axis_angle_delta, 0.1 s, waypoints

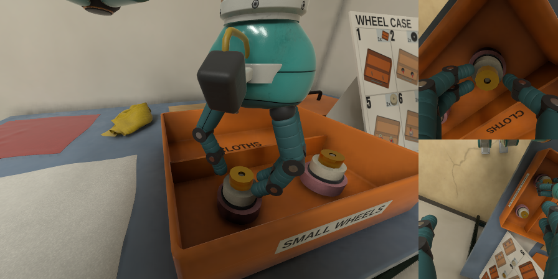R 293 -83 343, 0 0 -100, 0 100 0, 126, tips 0 -75 146, 12 74 147, -12 74 147. L 302 139 72, 1 0 -100, -28 96 0, 35, tips 0 27 145, 12 -25 146, -12 -25 146. Base. Head 45 30. Camera 172 64 201, 61 61 -50, 71 -71 0

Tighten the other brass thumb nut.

right position: 0.0 0.0 0.0; rotation: 0.86 -0.49 0.17 0.1
left position: 0.0 -0.1 0.1; rotation: 0.00 0.00 1.00 8.7; gripper: 3.5; thumb: 0.0 0.0 0.0; index: 0.0 0.0 0.0; middle: 0.0 -0.1 0.1
base: 0.0 0.0 0.0
head: 0.0 -0.3
